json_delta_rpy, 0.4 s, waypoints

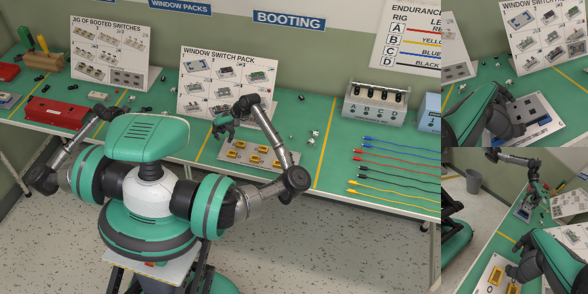R 483 -76 100, -10 -3 -99, -1 100 -3, 17, tips 15 24 125, 15 69 126, 7 44 74, -10 40 66, -21 39 60. L 487 271 52, 1 -48 -88, -100 -1 -1, 32, tips 16 -13 124, 14 -76 125, 6 -45 63, -10 -43 56, -22 -42 51. Base. Camera -560 -522 1338, 61 27 -75, 34 -94 -6

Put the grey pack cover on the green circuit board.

{"right": {"thumb": {"thumb_x": -0.2, "thumb_y": 0.0, "thumb_z": 0.3}, "index": {"index_x": -0.1, "index_y": 0.4, "index_z": 0.0}, "middle": {"middle_x": 0.0, "middle_y": 0.0, "middle_z": 0.1}, "ring": {"ring_x": 0.0, "ring_y": 0.0, "ring_z": 0.1}, "little": {"little_x": 0.2, "little_y": 0.0, "little_z": 0.1}}, "left": {"position": {"x": 0.4, "y": 0.2, "z": -2.2}, "grip": 0.18, "thumb": {"thumb_x": 1.3, "thumb_y": -19.6, "thumb_z": -3.0}, "index": {"index_x": 2.5, "index_y": 18.9, "index_z": -3.8}, "middle": {"middle_x": 0.0, "middle_y": -0.1, "middle_z": 0.0}, "ring": {"ring_x": -0.1, "ring_y": -0.3, "ring_z": -0.2}, "little": {"little_x": 0.7, "little_y": 0.8, "little_z": 0.7}}}
